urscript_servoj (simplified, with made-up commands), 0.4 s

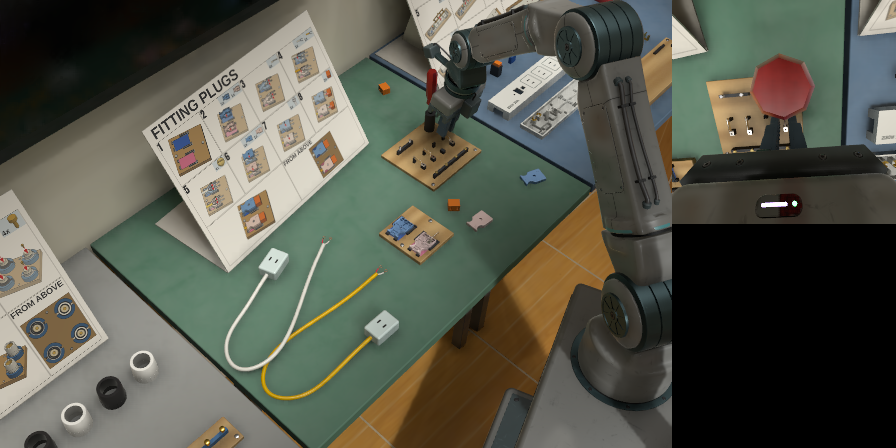R joints 47 40 7 93 0 38 -24, 511 -387 805, 18 -6 -98, -31 -95 0, 12. Torso joints 412. Base. Camera 147 788 1932, 30 -57 -76, -90 -44 -2
servoj([0.8277, 0.6939, 0.1277, 1.6170, -0.0085, 0.6602, -0.4124])
rq_move(228)
set_torso([0.412])
set_base([0.000, 0.000, 0.0000])

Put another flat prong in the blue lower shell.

servoj([0.8265, 0.7108, 0.1260, 1.6207, -0.0093, 0.6398, -0.4133])
set_base([0.000, 0.000, -0.0001])
